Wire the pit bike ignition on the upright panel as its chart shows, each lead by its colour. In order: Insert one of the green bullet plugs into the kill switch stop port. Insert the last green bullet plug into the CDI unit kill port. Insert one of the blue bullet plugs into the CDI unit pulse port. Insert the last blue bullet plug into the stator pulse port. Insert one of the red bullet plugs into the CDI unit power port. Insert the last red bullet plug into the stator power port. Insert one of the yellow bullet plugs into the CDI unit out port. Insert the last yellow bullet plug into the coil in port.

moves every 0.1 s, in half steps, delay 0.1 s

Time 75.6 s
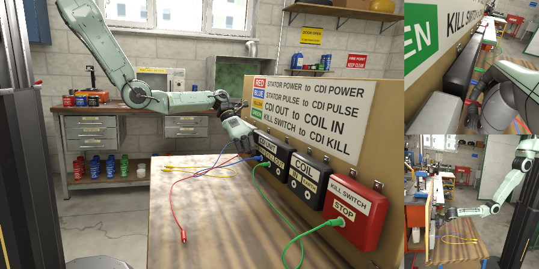C516 R550576456542591500511495401000t520543628i524567632m508554576r487552567e441522453

R514496502
R513496504
R514496502
hold
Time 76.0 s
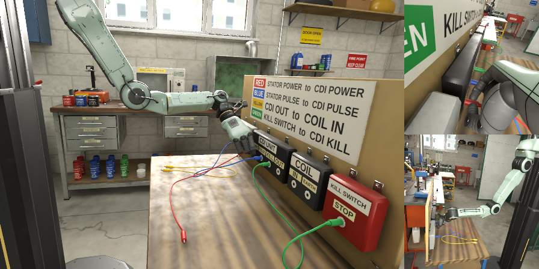C516 R550576456543590500510495401000t520543628i524567632m508554576r487552567e440522452

R513496504
Rt504519489i504480487
R512496502t501505498i501495498
R508498502t500499500i499500500
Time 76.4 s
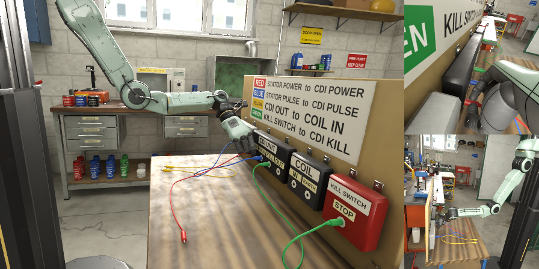C516 R551576456543590500510495401000t519543628i525567632m508554576r487552567e440522453

R502500501i500501500
R496502499t501499500
R494502498499500502500t501498500i500501499
Rt500496500i499504499
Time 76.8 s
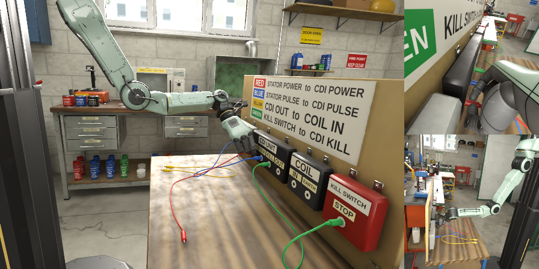C516 R550576456543590500510495401001t520541628i525569632m508554576r487552567e440522452

R496500499t501492501i499509499m500499505r500498504
R496494499t502490500i499511499m500498509r500499506
R492482500t502495500i499507499m500498509r500499507
R484470497t501499500i499502500m500500507r500499507
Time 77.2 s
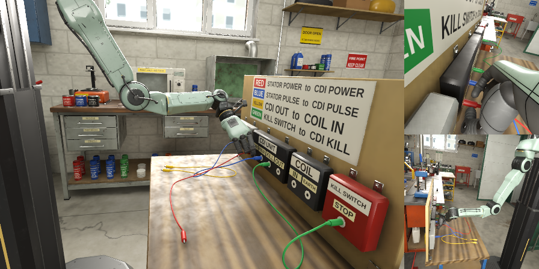C516 R549574456543590500510495401015t521532628i523580630m508552584r487550573e439523452

R475460493i500499500m499500505r500499506
R465458485500504500500r500499504
R457468470502512501500
R450488452502522501500t501501500
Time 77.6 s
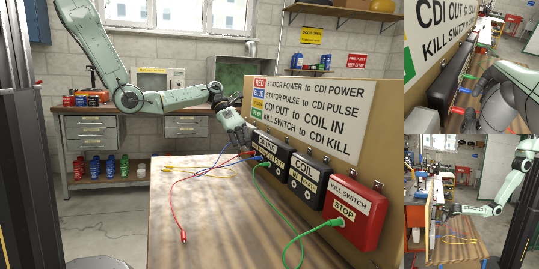C516 R542566452543590499506496400014t522533629i523579630m507552589r487549579e433526449

R446510430502534499500
R446526415504544499500
R444532408504548499500
R444532408502548499500
